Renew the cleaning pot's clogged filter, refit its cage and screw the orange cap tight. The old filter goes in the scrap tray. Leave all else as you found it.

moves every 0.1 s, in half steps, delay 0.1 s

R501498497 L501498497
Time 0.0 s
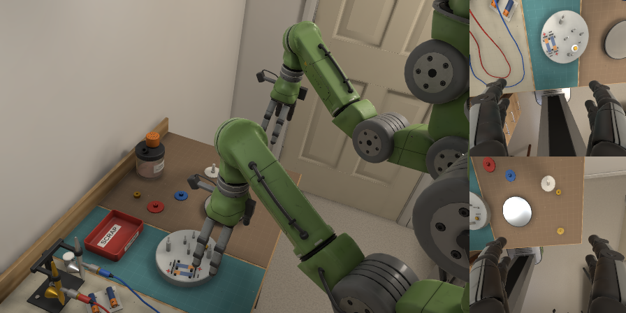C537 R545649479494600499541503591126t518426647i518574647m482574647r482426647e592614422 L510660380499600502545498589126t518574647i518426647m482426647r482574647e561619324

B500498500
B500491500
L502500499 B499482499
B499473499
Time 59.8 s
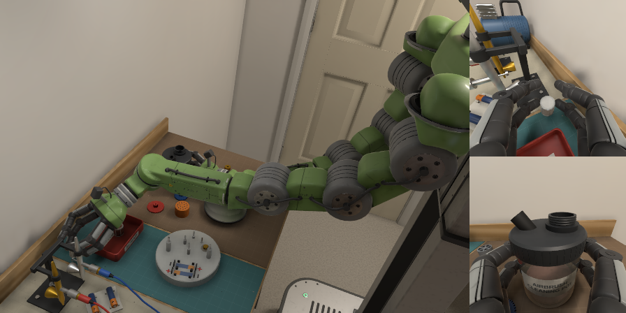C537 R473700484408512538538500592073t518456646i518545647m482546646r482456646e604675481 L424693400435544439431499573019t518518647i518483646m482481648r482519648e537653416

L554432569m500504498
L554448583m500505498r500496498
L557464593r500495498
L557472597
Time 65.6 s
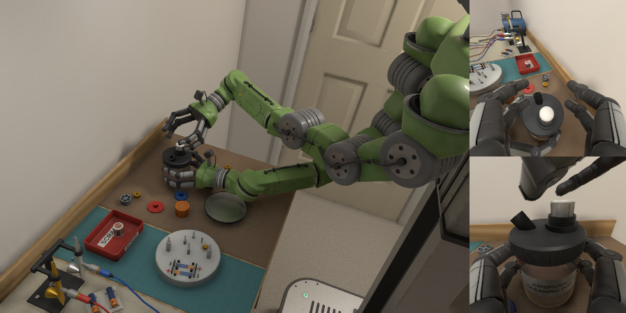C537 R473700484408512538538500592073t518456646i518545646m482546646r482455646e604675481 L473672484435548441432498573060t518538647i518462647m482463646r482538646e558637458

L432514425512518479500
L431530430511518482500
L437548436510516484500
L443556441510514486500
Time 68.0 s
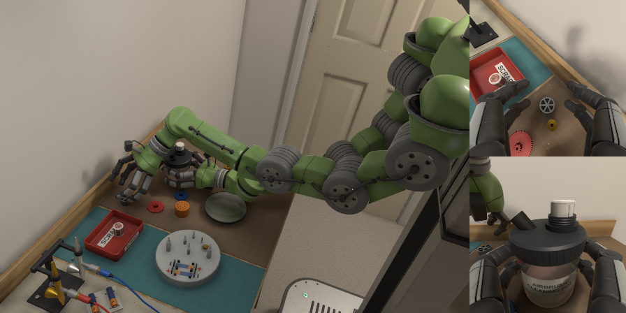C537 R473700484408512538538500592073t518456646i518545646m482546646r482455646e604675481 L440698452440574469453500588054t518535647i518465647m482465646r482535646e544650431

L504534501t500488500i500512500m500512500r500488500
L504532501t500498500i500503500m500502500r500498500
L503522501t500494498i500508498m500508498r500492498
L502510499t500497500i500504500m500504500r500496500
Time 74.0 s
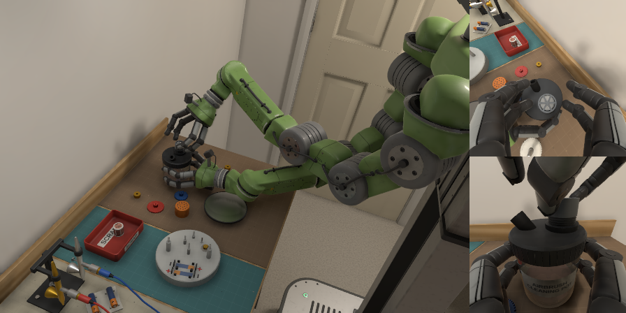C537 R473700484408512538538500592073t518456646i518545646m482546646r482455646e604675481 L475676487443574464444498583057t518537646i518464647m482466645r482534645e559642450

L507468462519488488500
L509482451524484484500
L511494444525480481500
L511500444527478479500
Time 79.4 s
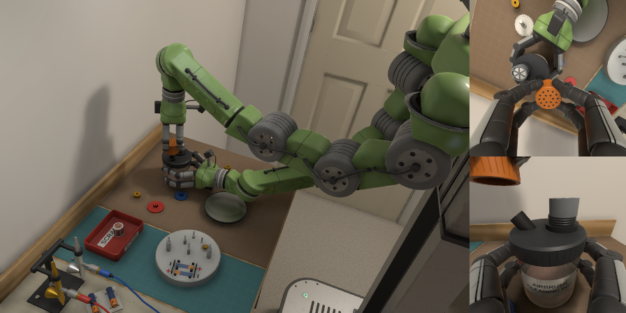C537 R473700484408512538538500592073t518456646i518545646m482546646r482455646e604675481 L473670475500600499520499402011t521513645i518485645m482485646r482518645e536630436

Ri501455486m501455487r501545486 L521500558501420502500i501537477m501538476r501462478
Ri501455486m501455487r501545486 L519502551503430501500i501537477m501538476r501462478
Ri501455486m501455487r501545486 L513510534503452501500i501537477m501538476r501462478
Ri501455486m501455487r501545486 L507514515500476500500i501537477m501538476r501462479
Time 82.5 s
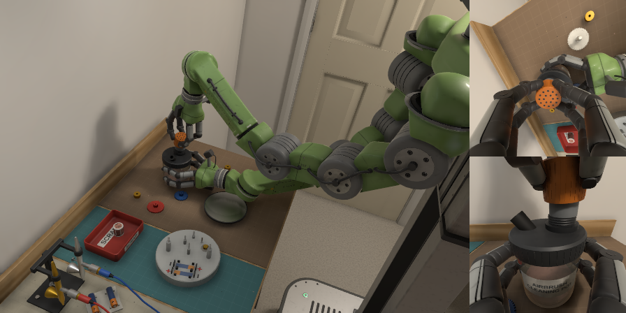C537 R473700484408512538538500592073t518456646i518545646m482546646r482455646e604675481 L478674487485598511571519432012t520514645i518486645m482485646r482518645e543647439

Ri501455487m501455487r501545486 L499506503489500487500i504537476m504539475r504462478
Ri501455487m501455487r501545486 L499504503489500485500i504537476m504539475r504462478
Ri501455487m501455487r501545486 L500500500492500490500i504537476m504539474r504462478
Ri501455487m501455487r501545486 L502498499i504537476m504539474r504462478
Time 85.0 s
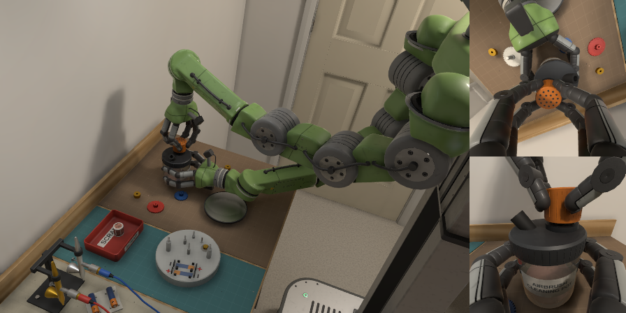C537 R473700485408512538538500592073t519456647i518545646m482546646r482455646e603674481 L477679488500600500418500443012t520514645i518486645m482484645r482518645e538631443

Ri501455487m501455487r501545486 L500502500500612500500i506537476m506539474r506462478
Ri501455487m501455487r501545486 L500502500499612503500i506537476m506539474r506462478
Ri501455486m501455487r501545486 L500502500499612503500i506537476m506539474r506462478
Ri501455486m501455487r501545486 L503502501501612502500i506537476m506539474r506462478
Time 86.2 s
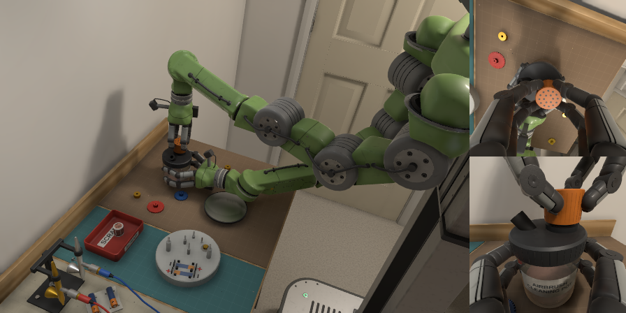C537 R473700485408512538538500592073t519456647i518545646m482546646r482455646e604675481 L477680488500600500517500598013t519514645i518486645m482484645r482518645e539623442

Ri501455487m501454487r501545486 L504500501500584500500i506537476m506539474r506462478
Ri501455487m501454487r501545486 L504500501501556502500i506537476m506539474r507462478
Ri501455487m501454487r501545486 L504500501503528501500i506537476m506539474r507462478
Ri501455487m501454487r501545486 Li506537476m506539474r507462478
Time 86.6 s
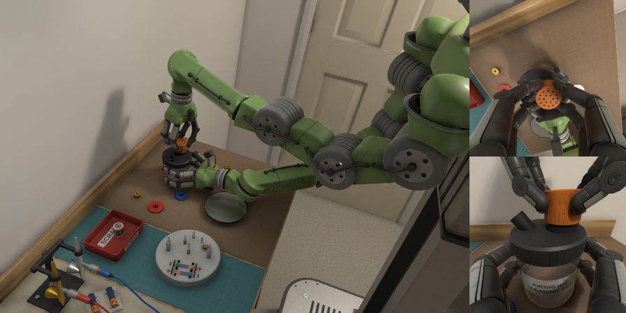C537 R473700485408512538538500592073t519456647i518545646m482546646r482455646e604675481 L477680488500600499569500572012t519514645i518486645m482484645r482518645e539623442

Ri501455487m501454487r501545486 Li506537476m506539474r507463478
Ri501455487m501454487r501545486 Li507537476m506539474r507462478
Ri501455487m501454487r501545486 Lt498487495i503521491m503522490r503479492
Ri501455487m501454487r501545486 L504500501500504500500t500501500i500501500m500501500r500499500
Ri501455487m501454487r501545486 L504500501500506500500i500499500m500499500r500501500
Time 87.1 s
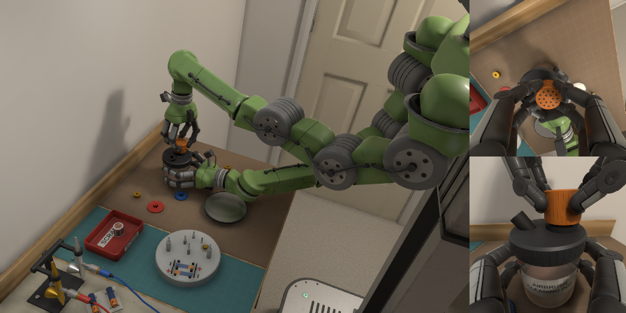C537 R474700485408512538538500592073t519456647i518545646m482546646r482456646e604675481 L477680488500600500572500570013t520515646i518485646m482484646r482518645e539623442

Ri501455487m502454487r501545486 L504500501500506500500t499502500i500499500m500499500r500501500
Ri501455487m502454487r501545486 L502502499500492500500t499502500i500499500m500499500r500502500
Ri501455487m502454487r501545486 L502502499500468500500t499502500i500499500m500499500r500502500
Ri502455487m502454487r501545486 L502500499501438502500t499510500i500491500m500492500r500509500
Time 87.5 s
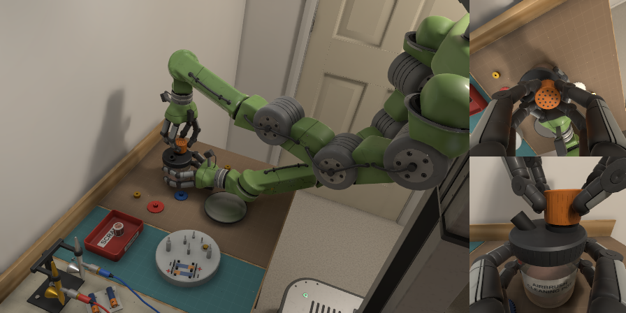C537 R474700485408512538538500592073t519456647i518545646m482546646r482455646e604675481 L477680488501600499570500571019t519518646i518482646m482480646r482521646e539623443

Ri502455487m502454487r501545486 L504500499501412502500t499512500i500488500m500490500r500511500
Ri502455487m502454487r502545486 L504498499500398500500t500508500i500489500r500508500
Ri502455487m502455487r502545486 L501498497500394500500i500496500m500497500r500501500
Ri502455487m502454487r502545486 L499498498500394500500
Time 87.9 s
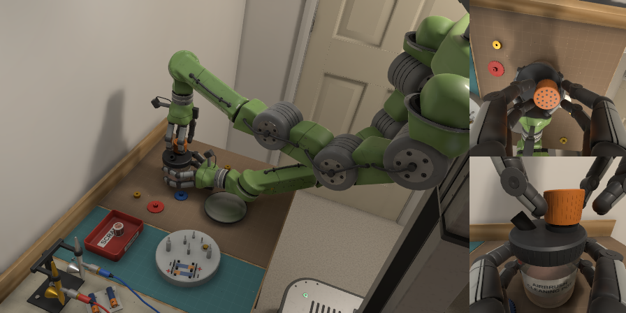C537 R474700485408512538538500592073t519456647i518545646m482546646r482455646e604675481 L477680488500600500516500599042t519529646i518471646m482471646r482531646e539627443

Ri502455487m502454487r502545486 L501500497500392500500i500501500m500501500
Ri502455487m502454487r502545486 L504498499501392502500t500499501r500499501
Ri502455487m502454487r502545486 L504498499501392502500
Ri502455487m502454487r502545486 L504498499500394500500
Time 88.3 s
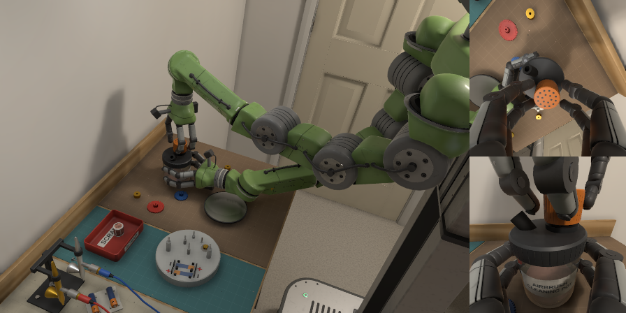C537 R474700485408512538538500592073t519456647i518545646m482546646r482455646e604675481 L477680488500600500436500576041t519528647i518471646m482472646r482529647e539631443

Ri502455487m502455487r502545486 L501498497500394500500r500499500
Ri502455487m502454487r502545486 L502498499500392500500
Ri502455487m502454487r502545486 L502500499500392500500
Ri502455487m502454487r502545486 L502498499500394500500
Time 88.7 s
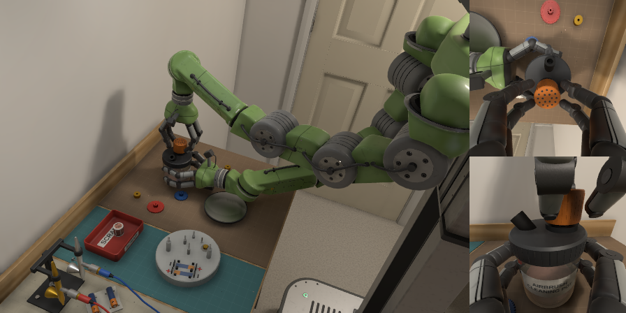C537 R474700485408512538538500592073t519456647i518545646m482546646r482455646e604675481 L477680488500600500402500520040t519528647i518471646m482472646r482528647e538633443

Ri502455487m502454487r502545486 L501498497500394500500
Ri502455487m502454487r502545486 L503498497500392500500
Ri502455487m502454487r502545486 L503500497500392500500
Ri502455487m502454487r502545486 L504498499500392500500
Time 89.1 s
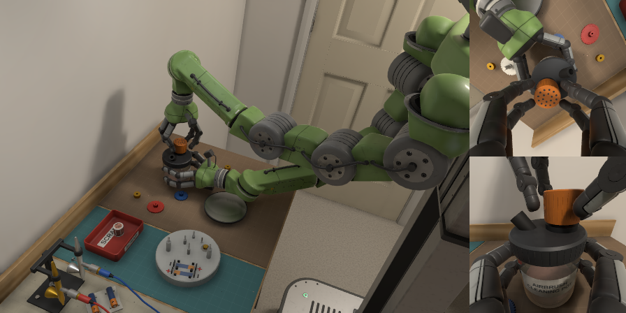C537 R474700485408512538538500592073t519456647i518545646m482546646r482455646e604675481 L477680488500600500420500439040t519528647i518471646m482472646r482528647e538635443

Ri502455487m502454487r502545486 L502498499500392500500
Ri502455487m502454487r502545486 L502498499500394500500
Ri502455487m502455487r502545486 L501500497500394500500
Ri502455487m502454487r502545486 L501498497501392502500
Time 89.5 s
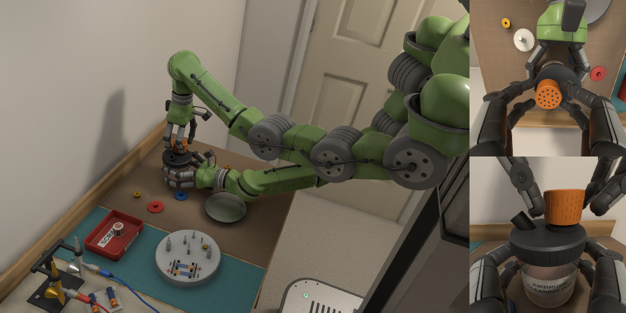C537 R474700485408512538538500592073t519456647i518545646m482546646r482455646e604675481 L477680488500600500484500401040t519528647i518471646m482472646r482528647e537635444

Ri502455487m502454487r502545486 L503498497500392500500
Ri502455487m502454487r502545486 L504498499500406500500
Ri502455487m502454487r502545486 L502498499500430500500
Ri502455487m502454487r502545486 L502498499500460500500
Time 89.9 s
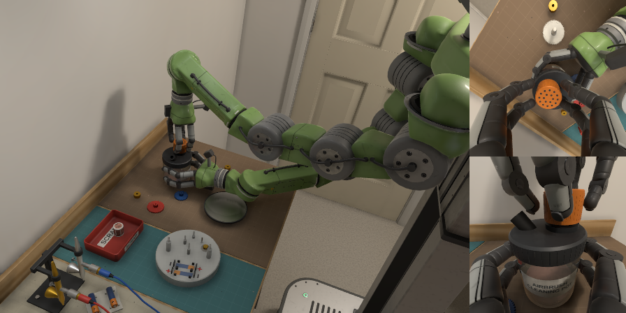C537 R474700485408512538538500592073t519456647i518545646m482546646r482456646e604675481 L477680488500600499543499410040t519528647i518471646m482472646r482528647e537636444

Ri502455487m502454487r502545486 L503498497500482500500
Ri502455487m502454487r502545486
Ri502455487m502454487r502545486
Ri502455487m502454487r502545486
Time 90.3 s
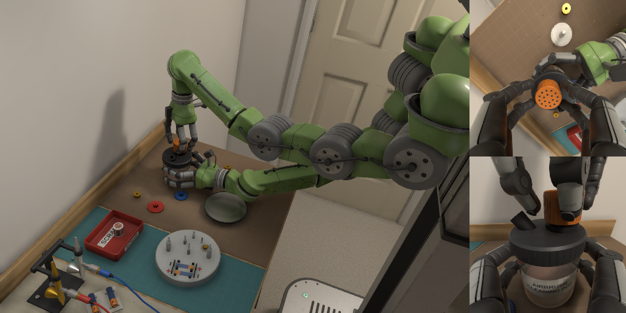C537 R474700485408512538538500592073t519456647i518545646m482546646r482455646e604675481 L477680488500600499554499416040t519528647i518471646m482472646r482528647e537636444

Ri502455487m502454487r502545486 Lt500494500i500504501m500504501r500495500
Ri502455487m502454487r502545486 L503500497500498500500
Ri502455487m502454487r502545486 L503500497500494500500t500494500i500505500m500505500r500495500
Ri502455487m502455487r502545486 L503498497501494502500t500494500i500506500m500506500r500495500
Ri502455487m502454487r502545486 L503498497501494502500t500494500i500506500m500506500r500495500
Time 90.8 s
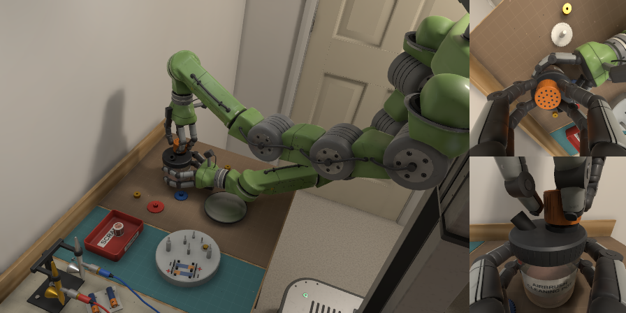C537 R474700485408512538538500592073t519456647i518545646m482546646r482455646e604675481 L477680488500600499556499417029t519521647i518476647m482476647r482523647e537636444

Ri502455487m502455487r502545486 L503498497500494500500t500499500i500506500m500505500r500495500
Ri502455487m502454487r502545486 L501498497500508500500i500506500m500503500r500495500
Ri502455487m502455487r502545486 L502498499500532500500t500498499i500502499m500502499r500499500
Ri502455487m502455487r502545486 L504498499500562500500t500485494i500517493m500517493r500484493
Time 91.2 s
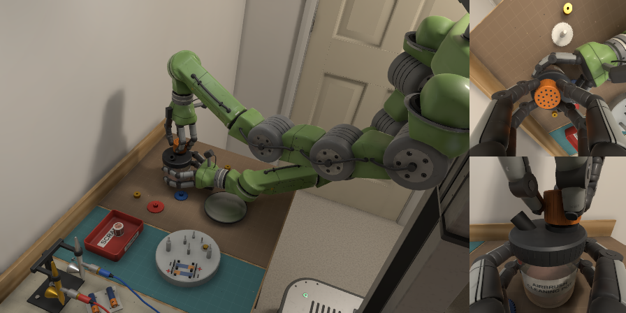C537 R473700484408512538538500592073t519456647i518545646m482546646r482455646e604675481 L477680488500600500551500414024t519520647i518480648m482480647r482519647e538637444

Ri502455487m502455487r502545486 L503498497500586500500t499474488i500532483m500532484r500468483
Ri502455487m502454487r502545486 L501498497500600500500t499469483i500542474m500541475r500459474
Ri502455487m502454487r502545486 L502496499500606500500t499472485i500541475m500540476r500461476
Ri502455487m502454487r502545486 L502496499500608500500
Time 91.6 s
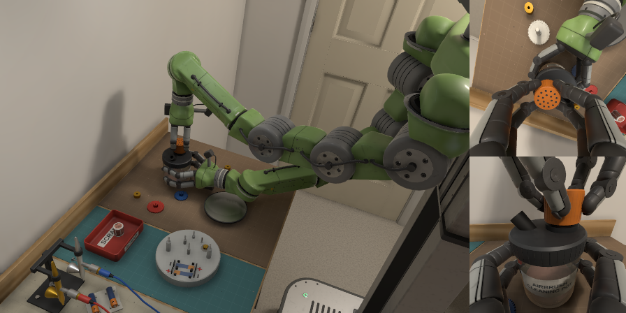C537 R473700484408512538538500592073t519456647i518545646m482546646r482455646e604675481 L477680488500600500496500400016t520514645i518482646m482483646r482516645e538637443

Ri502455487m502455487r502545486 L504496499500608500500
Ri502455487m502455487r502545486 L503496497500608500500i500540476m500538477
Ri502455487m502455487r502545486 L503496497500606500500
Ri502455487m502454487r502545486 L503496497500606500500
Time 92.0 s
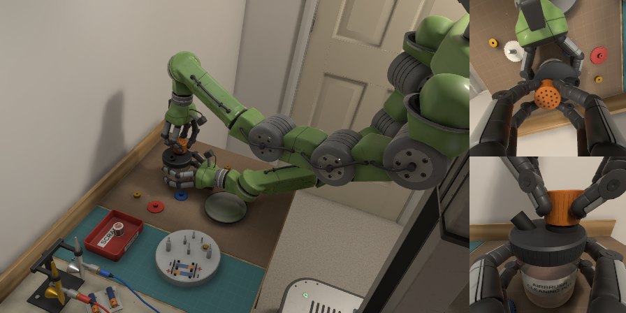C537 R473700484408512538538500592073t519456647i518545646m482546646r482455646e604675481 L477680488500600500428500430015t520514645i518483646m482484646r482516645e538636443

Ri502455487m502455487r502545486 L504496499500606500500
Ri502455487m502455487r502545486 L504496499500606500500
Ri502455487m502455487r502545486 L504496499498606501500
Ri502455487m502455487r502545486 L504496499501608502500
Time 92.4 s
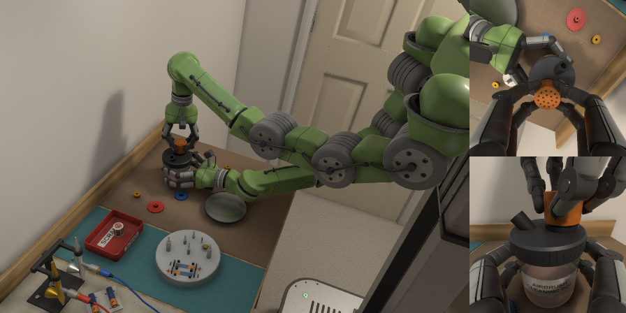C537 R473700484408512538538500592073t519456647i518545646m482546646r482455646e604675481 L477680488500600500400500498015t520514645i518483646m482484646r482516645e538634443

Ri502455487m502455487r502545486 L503496497500608500500
Ri502455487m502455487r502545486 L503496497500608500500e500490500
Ri502455487m502455487r502545486 L502496499500606500500
Ri502455487m502455487r502545486 L502496499501606502500
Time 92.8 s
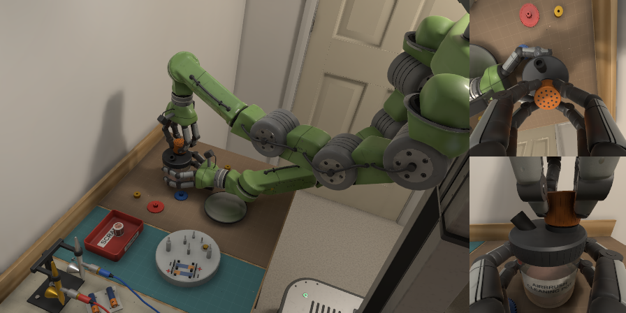C537 R473700484408512538538500592073t519456647i518545646m482546646r482455646e604675481 L477681488500600500426500568015t520514645i518483646m482484646r482516645e538632443

Ri502455487m502455487r502545486 L502496499501606502500
Ri502455487m502455487r502545486 L504496499500608500500
Ri502455487m502455487r502545486 L502496499500608500500
Ri502455487m502455487r502545486 L502496499500606500500
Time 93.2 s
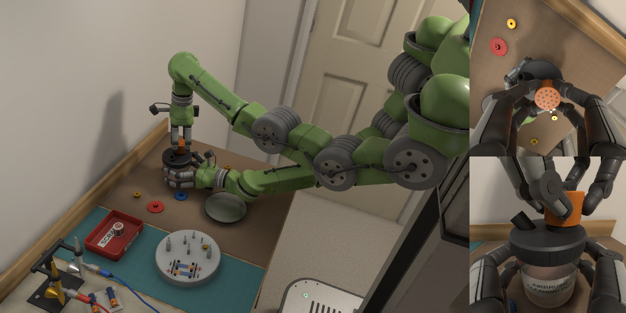C537 R473700484408512538538500592073t519456647i518545646m482546646r482455646e604675481 L477681488501600500502500600015t520514645i518483646m482484646r482516645e539628442

Ri502455487m502455487r502545486 L503496497500606500500
Ri502455487m502455487r502545486 L502496499500596500500
Ri502455487m502455487r502545486 L502496499503578501500
Ri502455487m502455487r502545486 L502496499502552499500
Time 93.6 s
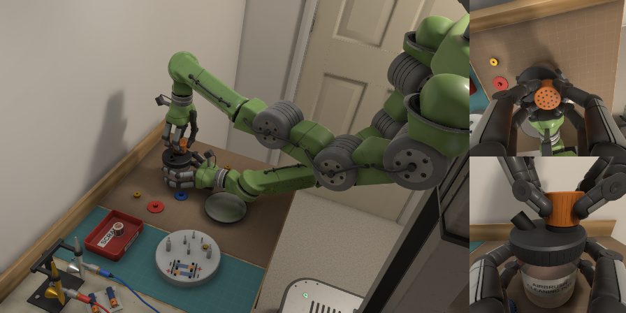C537 R473700484408512538538500592073t519456647i518545646m482546646r482455646e604675481 L477681488500600499559500581015t520514645i518483646m482484646r482516645e539625442

Ri502454487m502455487r502545486 L503496497500524500500t498476488i501537479m501535480r501464479
Ri502455487m502455487r502545486 L502496499t498482492i501529486m501528487r501472486
Ri502455487m502455487r502545486 Li501530485m501528487r501471486
Ri502455487m502455487r502545486 Li501530485m501528487r501471486
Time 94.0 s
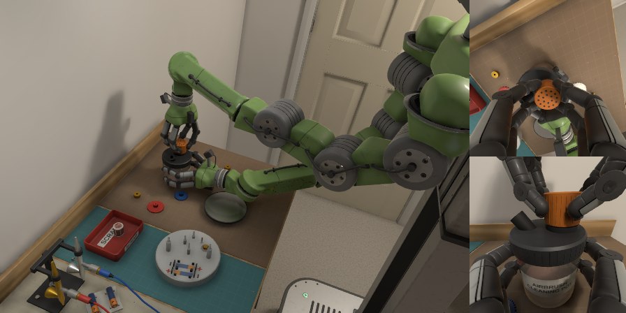C537 R473700484408512538538500592073t519456647i518545646m482546646r482455646e604675481 L477681488500600500571500570016t520514646i518483646m482483646r482517646e539624442

Ri502455487m502455487r502545486 L503496497500502500500t499490496i501516494m501515494r501484494
Ri502455487m502455487r502545486 L504496499500504500500t500499500i500501500m500501500r500499500
Ri502455487m502455487r502545486 L502496499500506500500t500501500i500499500m500499500r500501500
Ri502455487m502455487r502545486 L502498499500506500500t500501499i500499499
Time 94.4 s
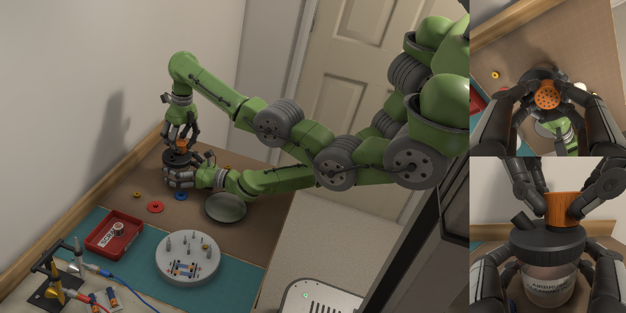C537 R473700484408512538538500592073t519456647i518545646m482546646r482455646e604675481 L477680488501600500573500569019t520516646i518481647m482482647r482518646e539624442

Ri502455487m502455487r502545486 L501498497500492500500t500501499i500499499m500499499r500501499
Ri502455487m502455487r502545486 L504498499500468500500t500502499i500498499m500498499r500502499
Ri502455487m502455487r502545486 L504498499501438502500t499510500i500491500m500491500r500509500
Ri502455487m502455487r502545486 L504500499501412502500t498512500m500490500r500511500
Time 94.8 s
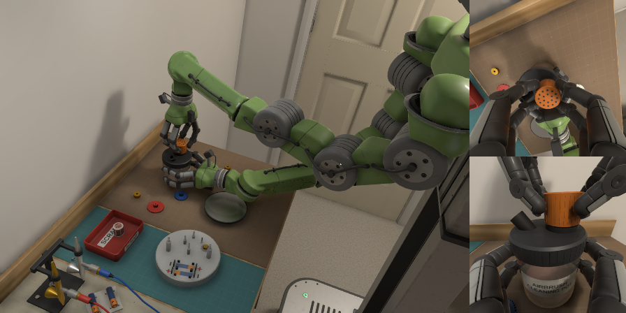C537 R473700484408512538538500592073t519456647i518545646m482546646r482455646e604675481 L477680488501600500563500578024t520519646i518479646m482479646r482521646e539624442

Ri502455487m502455487r502545486 L502500499500398500500t499507501i500495501m500494501r500506501
Ri502455487m502455487r502545486 L502498499500394500500
Ri502455487m502455487r502545486 L502498499500394500500
Ri502455487m502455487r502545486 L504500499500392500500
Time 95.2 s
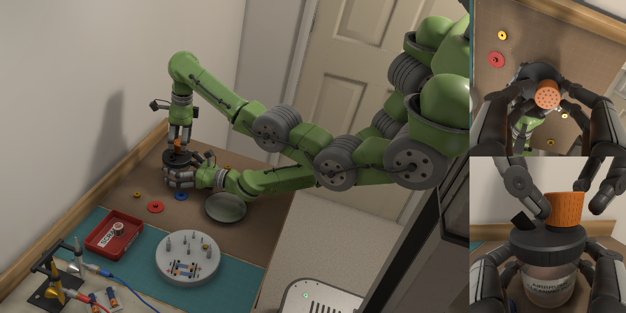C537 R473700484408512538538500592073t519456647i518545646m482546646r482455646e604675481 L477680488500600500497500600040t519528647i518472647m482472647r482529647e539628442

Ri502455487m502455487r502545486 L503498497500392500500
Ri502455487m502455487r502545486 L504498499500392500500
Ri502455487m502455487r502545486 L502498499500392500500
Ri502455487m502455487r502545486 L502500499500394500500t499500500
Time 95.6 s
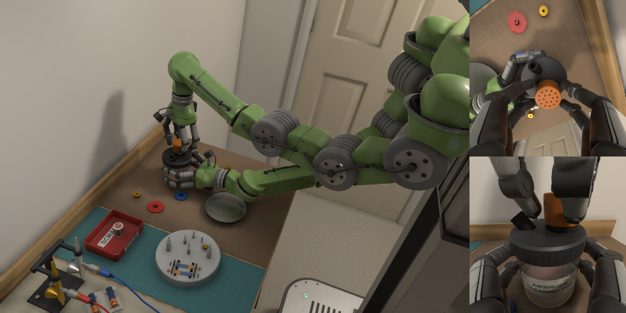C537 R473700484408512538538500592073t519456647i518545646m482546646r482455646e604675481 L477680488500600500428500570040t519528647i518472647m482472647r482528647e539632442

Ri502455487m502455487r502545486 L502500499500392500500
Ri502455487m502455487r502545486 L502498499500392500500
Ri502455487m502455487r502545486 L504496499500392500500
Ri502455487m502455487r502545486 L504498499500392500500
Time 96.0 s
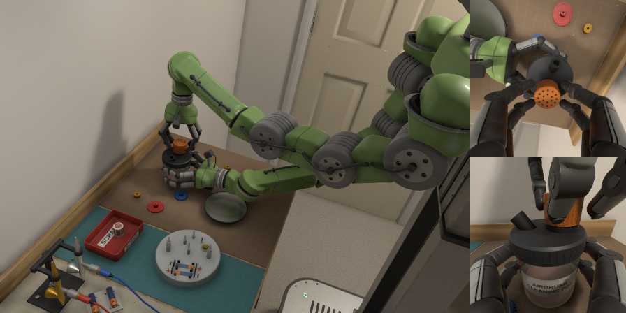C537 R473700484408512538538500592073t519456647i518545646m482546646r482455646e604675481 L477680488500600500400500492040t518528647i518472647m482472647r482528647e538634443

Ri502455487m502455487r502545486 L504500499500392500500
Ri502455487m502455487r502545486 L502498499500392500500
Ri502455487m502455487r502545486 L502498499500392500500
Ri502455487m502455487r502545486 L501498497500394500500
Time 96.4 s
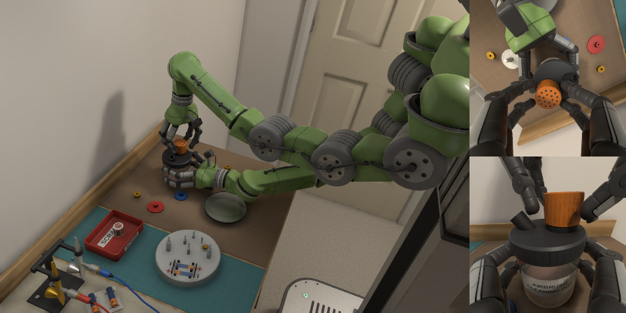C537 R473700484408512538538500592073t519456647i518545646m482546646r482455646e604675481 L477680488500600500427500432040t518528647i518472647m482472647r482528647e538636443

Ri502455487m502455487r502545486 L503498497500394500500
Ri502455487m502455487r502545486 L503498497500392500500
Ri502455487m502455487r502545486 L504500499500392500500
Ri502455487m502455487r502545486 L502498499500392500500
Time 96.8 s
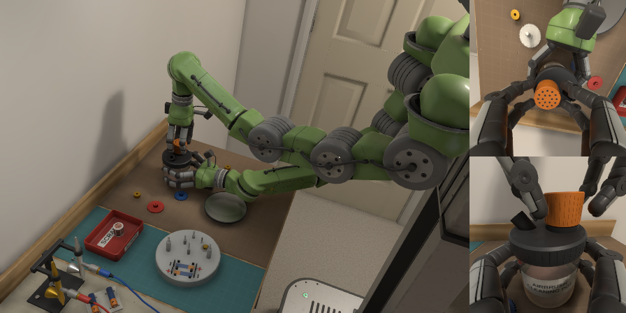C537 R473700484408512538538500592073t519456647i518545646m482546646r482455646e604675481 L477680488500600500504500400040t518528647i518472647m482472647r482528647e538637443

Ri502455487m502455487r502545486 L502498499500406500500
Ri502455487m502455487r502545486 L502498499500430500500
Ri502455487m502455487r502545486 L504498499500458500500
Ri502454487m502455487r502545486
